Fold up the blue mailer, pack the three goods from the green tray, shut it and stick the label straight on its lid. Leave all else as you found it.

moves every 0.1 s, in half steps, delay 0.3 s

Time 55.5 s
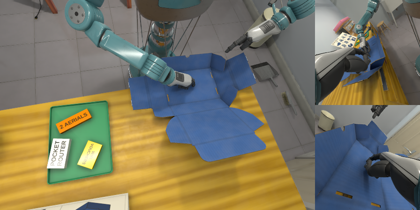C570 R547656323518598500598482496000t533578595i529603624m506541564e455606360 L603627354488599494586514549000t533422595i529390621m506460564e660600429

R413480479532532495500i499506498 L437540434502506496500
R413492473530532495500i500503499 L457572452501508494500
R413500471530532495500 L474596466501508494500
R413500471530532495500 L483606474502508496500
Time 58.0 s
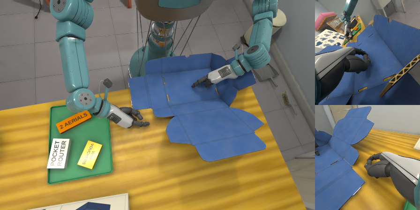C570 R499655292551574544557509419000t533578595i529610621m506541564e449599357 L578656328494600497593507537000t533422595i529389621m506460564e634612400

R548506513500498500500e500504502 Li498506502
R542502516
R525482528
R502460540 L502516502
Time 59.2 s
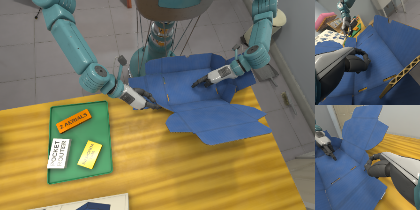C570 R511644308550575544558508419000t533578595i528610621m506541564e435596366 L578656328493600497593507537000t533422595i529390621m506460564e633612400

R545498507 Li498505502
R547504503e520504484
R546512499 Li498504501
R540516494i501501499
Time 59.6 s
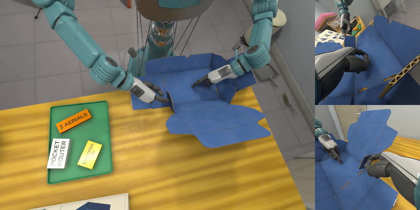C570 R519641313550574544558509419000t533578595i528609622m506541564e435596366 L578656328493600497593507537000t533422595i529390622m506460564e634612400

R524512496 Li498505501
R504504498 Li498506502
R470488499
R438478500
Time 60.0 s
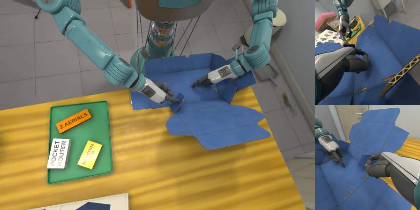C570 R529643313551574544558509419000t533578595i529609621m506541564e440597362 L578656328493600497593507537000t533422595i529389621m506460564e634612400

R423486490i500500501 Li498507503
R427498479
R456504482
R485502492
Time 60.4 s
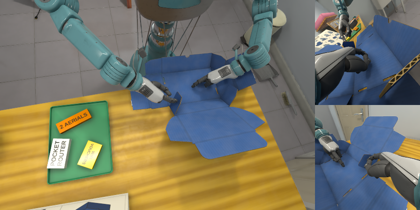C570 R523641313550574544558508419000t533578595i529610621m506541564e436596364 L578656328493600497593507537000t533422595i529389621m506460564e634612400

hold
hold
hold
R474510521482492502500
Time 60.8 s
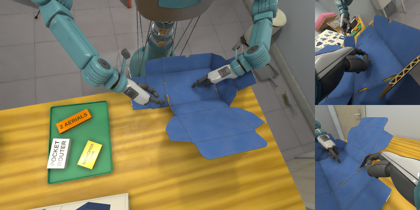C570 R513640310551574544558508419000t533578595i529610622m506541564e433594366 L578656328493600497593507537000t533422595i529390621m506460564e634612400

R448518542464484502500 Li499507502
R435520553456480503500
R437520551454480503500
R439520549454480503500
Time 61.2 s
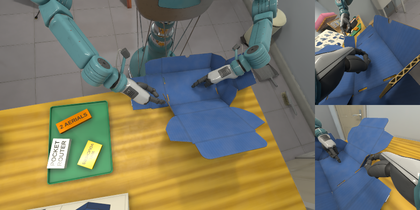C570 R512641311549576542560505420000t533578595i529610622m506541564e431594368 L578656328493600497593507537000t533422595i529390621m506460564e634612400

R439520549456480503500 Li498507502
R443520550456480503500
R451522553456480503500
R464528558454480503500e476482557
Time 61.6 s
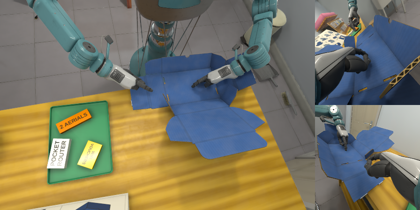C570 R498645322543588520570481432000t533578595i529610622m506541564e418589382 L578656328493600497592507537000t533422595i529390621m506460564e633612400

R476532563454480503500
R485534564454480503500
R487532564458480502500
R485530568468484503500
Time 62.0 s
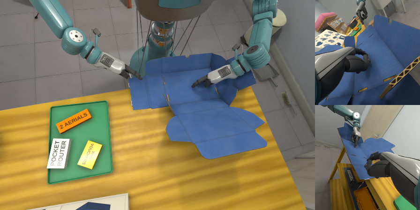C570 R488650332540591496579463451000t533578595i529610622m506541564e411583395 L578656328493600497592507537000t533422595i529390621m506460564e633613400

R489528568480490502500 Li498508503
R513520545490496501500e506510540
R536510518
R549506503
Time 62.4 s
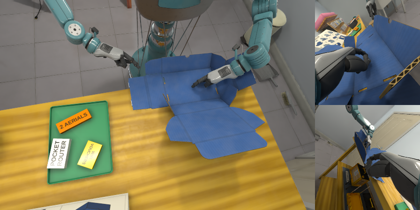C570 R484656345541588475585454474000t533578595i529610622m506541564e411589412 L578656328493600497592507537000t533422595i529390621m506460564e633613400

R548502499
R534484476
R519466454
R515464450
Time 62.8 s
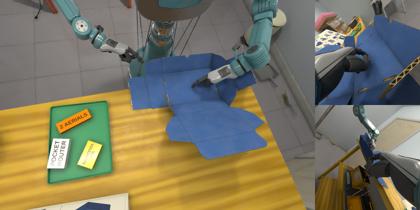C570 R490659351541587471585453478000t533578595i529610622m506541564e413592416 L578656328493600497592507537000t533422595i529390621m506460564e633612400

R520472458i500501499
R526478463
R533480466i499502499
R537480472503494506500
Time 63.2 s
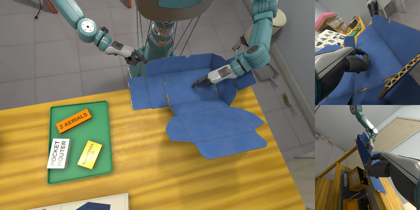C570 R496653344540587471585453478000t533578595i529610622m506541564e412590407 L578656328493600497592507537000t533422595i529390621m506460564e633612400

R542478476503488514500
R542478476506482519500e516482426
R542482478506478523500e528510441
R544488481509476529500
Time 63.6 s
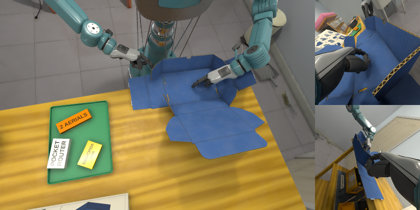C570 R502649338540588473587454479000t533578595i528609622m506541564e413588396 L578656328493600497592507537000t533422595i529390621m506460564e633612400

R545494485509476531500i501502499
R545498489507476531500
R544502495507476529500i501502499
R542508500507476529500i501502499 Li498508503
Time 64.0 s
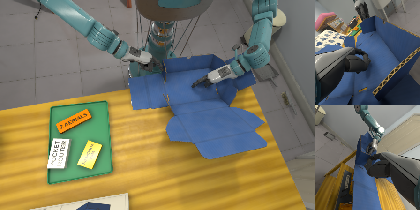C570 R511645334528594482595471492000t533578595i528609622m506541564e418588382 L578656328493600497592507537000t533422595i529390621m506460564e633612400

R539512506509476527500
R530518515506484517500
R519522524
R508516521i501500500
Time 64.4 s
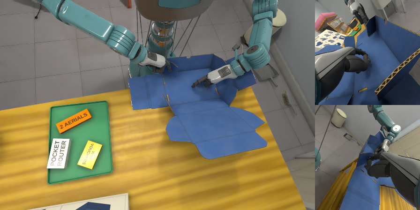C570 R519646333509599490599492508000t533578595i529610621m506541564e430595369 L578656328493600497592507537000t533422595i529390621m506460564e633612400

R503506508500500500500
hold
R498500498i501500501
R486478499500504496500
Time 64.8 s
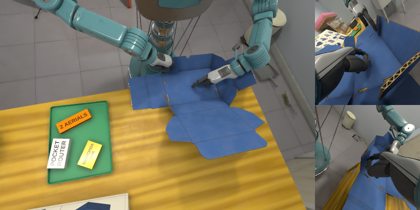C570 R523649337501600493599500515000t533578595i529611621m506541564e436598366 L578656328493600497592507537000t533422595i529390622m506460564e633612400

R470454499497510488500i500499501
R453458497493522475500i500501500
R443478496490532463500
R436498501489536457500i500500499
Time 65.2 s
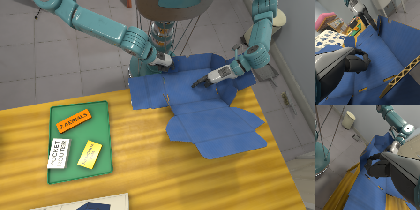C570 R522648337502600493599499514000t533578595i529611621m506541564e434597367 L578656328493600497592507537000t533422595i529390622m506460564e633612400

R436508507489536457500i500500499
R454510503491526471500i500499500
Ri500499500
R498502496
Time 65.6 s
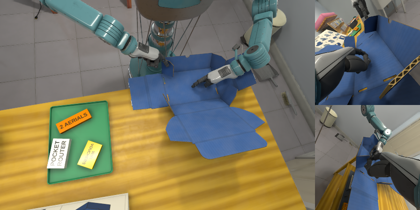C570 R512642337523596484597475495000t533578595i529612621m506541564e418587381 L578656328493600497592507537000t533422595i529390622m506460564e633612400

hold
Li498507502
hold
hold
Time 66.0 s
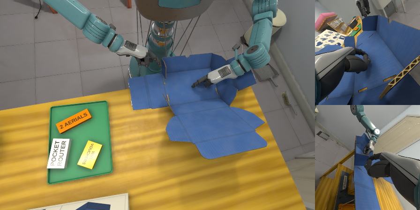C570 R506643338533591477592463485000t533578595i529610621m506541564e413581387 L578656328493600497592507537000t533422595i529390622m506460564e633612400

Re500508504
Re501520514
Re504532522
Re507540527
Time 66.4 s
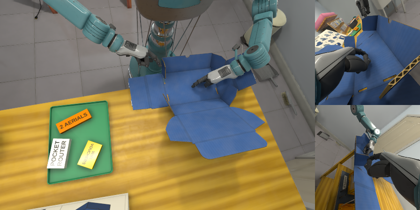C570 R506642337533592477592463485000t533578595i529610621m506541564e413581387 L578656328493600497592507537000t533422595i529390621m506460564e633612400

Re511546531
Re516552535
Re522558538
Re528562539
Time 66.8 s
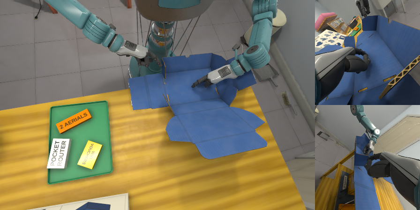C570 R506643338533592477592463485000t533578595i529610621m506541564e414587391 L578656328493600497592507537000t533422595i529390621m506460564e634613400

Re536566540
Re544568540
Re552568539
Re560566536 Li499508503
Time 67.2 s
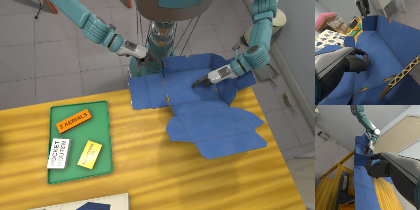C570 R506643338533592477592463485000t533578595i529610621m506541564e418599399 L578656328493600497592507537000t533422595i529390621m506460564e633612400

Re568564531
Re573562527
Re571552521
hold
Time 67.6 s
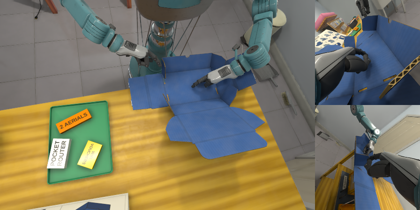C570 R506643338533592477592463485000t533578595i529610621m506541564e429613408 L578656328493600497592507537000t533422595i529390621m506460564e633612400

hold
Li498508503
hold
hold
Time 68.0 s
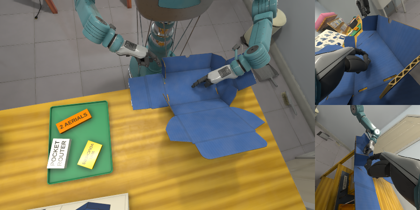C570 R506643338533592477592463485000t533578595i529610621m506541564e441623412 L578656328493600497592507537000t533422595i529390621m506460564e634612400

R477520510495510488500e509504551
R452540523490518477500e518502599 Li498507502
R439550531487524473500
R442552526487526473500
R454562525487526473500
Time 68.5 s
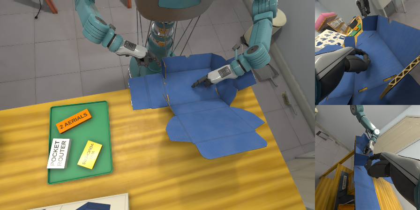C570 R505644338535590475590460483000t533578595i529610621m506541564e442623416 L578656328493600497592507537000t533422595i529390622m506460564e634612400

R472572523485524473500
R498580518485524475500e560512534
R519584510485524475500e545512511
R528582495488522477500e537516488
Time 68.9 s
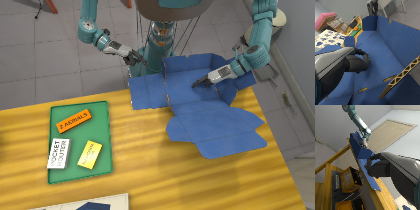C570 R494655344547579460576441473000t533578595i529610621m506541564e450623436 L578656328493600497592507537000t533422595i529390621m506460564e633612400

R528570479490518479500e533522466
R524542457493512489500e507518451
R516514442e482510448
R502488458e473500471
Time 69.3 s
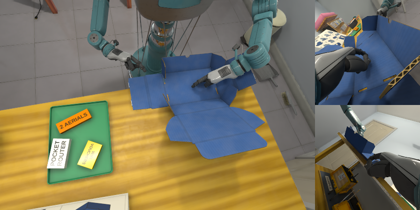C570 R496671345552564444558425468000t533578595i529610621m506541564e461626440 L578656328493600497592507537000t533422595i529390621m506460564e633612400

R494470483502498502500e476494499
R492460497502496504500e477490512
R491456495503494506500e471488511
R497454492505492508500
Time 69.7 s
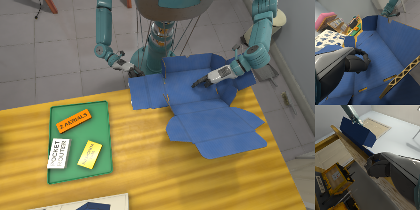C570 R499675336552559439552421468000t533578595i529610621m506541564e460629430 L578656328493600497592507537000t533422595i529390621m506460564e633612400

R503454492505490508500i499501500
R511456489505490508500
R517458486505490508500
R521462486505488510500i499502499
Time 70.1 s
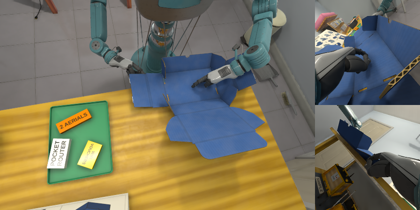C570 R498666335552563443557424468000t533578595i530609622m506541564e453626432 L578656328493600497592507537000t533422595i529390621m506460564e633612400

R525466485505488510500
R529470485505490510500i500503499
R533474485505490510500
R535478486505488510500i501504499 Li498508503
